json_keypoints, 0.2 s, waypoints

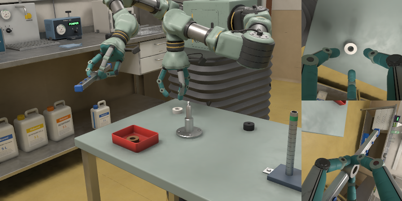R 636 66 162, 73 38 -57, 67 -22 71, 19, tips 0 -8 144, 5 0 143, -33 18 146. L 410 184 73, 0 0 -100, 33 94 0, 55, tips 0 35 147, 31 -18 147, -31 -18 147. Camera 1117 1063 421, -53 -79 -31, -82 58 -5
{"right": {"points": [549.1, 20.1, 230.5, 623.2, 70.3, 148.2, 649.2, 61.8, 175.5], "thumb": [0.0, -8.5, 143.6], "index": [5.3, 0.2, 142.8], "middle": [-33.4, 18.5, 146.2]}, "left": {"points": [409.8, 184.5, 193.2, 422.7, 219.2, 73.1, 397.6, 148.6, 73.3], "thumb": [0.0, 35.3, 147.0], "index": [30.7, -17.8, 146.8], "middle": [-30.8, -17.8, 146.8]}}

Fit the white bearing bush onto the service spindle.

{"right": {"points": [549.0, 20.0, 231.0, 628.2, 68.5, 154.0, 644.1, 63.3, 170.8], "thumb": [0.0, 10.9, 130.6], "index": [-19.5, -11.5, 121.5], "middle": [0.9, -0.9, 129.2]}, "left": {"points": [408.4, 185.0, 168.9, 420.9, 219.0, 48.8, 396.4, 149.9, 49.0], "thumb": [0.0, 34.6, 147.0], "index": [30.0, -17.1, 146.8], "middle": [-29.4, -17.7, 146.8]}}
